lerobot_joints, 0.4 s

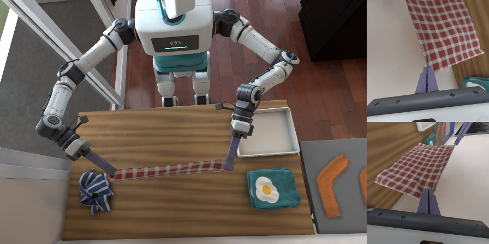R joints 90 48 -60 64 111 -66 -127, 686 -244 1173, 56 67 -49, 31 37 87, 2. L joints 86 46 -63 99 55 -60 -53, 683 176 1172, 86 -28 -42, -40 13 -91, 2. Torso joints 339. Base. Camera 744 64 1899, -30 -6 -95, 3 100 -7
{"right_j1.pos": 89.5, "right_j2.pos": 47.6, "right_j3.pos": -60.1, "right_j4.pos": 63.8, "right_j5.pos": 111.3, "right_j6.pos": -65.7, "right_j7.pos": -127.0, "right_grip.pos": 2, "left_j1.pos": 85.9, "left_j2.pos": 46.0, "left_j3.pos": -62.5, "left_j4.pos": 98.9, "left_j5.pos": 54.8, "left_j6.pos": -59.8, "left_j7.pos": -53.5, "left_grip.pos": 2, "t1.pos": 339.4, "forward.pos": 0.0, "left.pos": 0.0, "turn_left.pos": 0.0}

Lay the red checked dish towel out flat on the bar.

{"right_j1.pos": 87.7, "right_j2.pos": 43.8, "right_j3.pos": -63.1, "right_j4.pos": 59.0, "right_j5.pos": 108.2, "right_j6.pos": -56.6, "right_j7.pos": -125.5, "right_grip.pos": 2, "left_j1.pos": 84.2, "left_j2.pos": 40.2, "left_j3.pos": -64.5, "left_j4.pos": 88.7, "left_j5.pos": 50.1, "left_j6.pos": -55.7, "left_j7.pos": -54.3, "left_grip.pos": 0, "t1.pos": 338.2, "forward.pos": 0.1, "left.pos": 0.0, "turn_left.pos": 0.0}
